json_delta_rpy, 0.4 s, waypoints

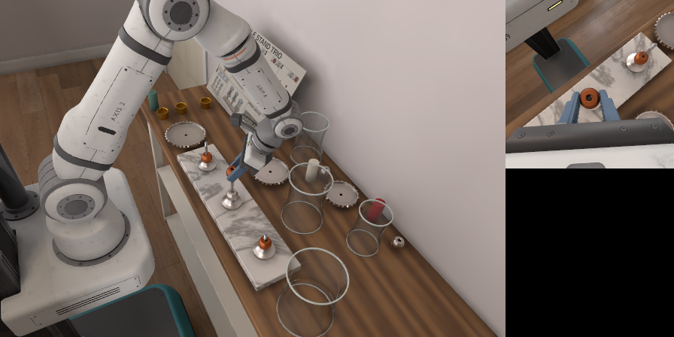R 427 41 154, -44 28 -85, 53 85 0, 32. Base. Camera 117 -595 865, 36 62 -70, 89 -45 6

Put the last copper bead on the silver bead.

{"arm": {"position": {"x": 0.2, "y": -0.2, "z": -56.5}, "grip": 0.27}}
